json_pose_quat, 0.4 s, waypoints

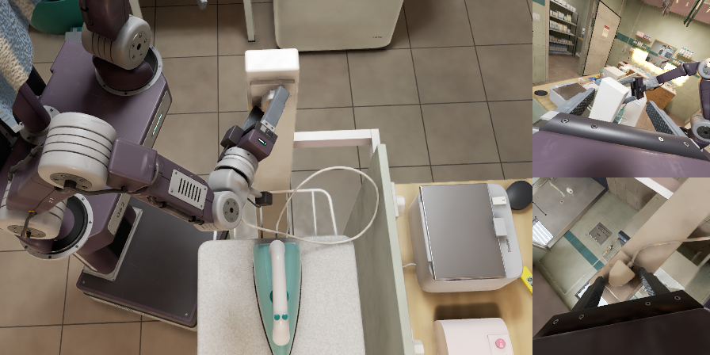R 399 130 1255, 6 97 -23, -54 -17 -83, 74. L 279 284 1357, 65 -73 -22, -71 -68 17, 110. Camera 563 -398 2196, -12 37 -92, 96 29 -1
{"right": {"position": [0.399, 0.130, 1.255], "rotation": [0.600, -0.749, 0.236, 0.153], "gripper": 0.074}, "left": {"position": [0.279, 0.284, 1.357], "rotation": [0.306, 0.738, -0.255, 0.545], "gripper": 0.110}}

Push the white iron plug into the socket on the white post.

{"right": {"position": [0.402, 0.121, 1.255], "rotation": [0.601, -0.749, 0.234, 0.153]}, "left": {"position": [0.279, 0.283, 1.357], "rotation": [0.305, 0.738, -0.255, 0.545]}}
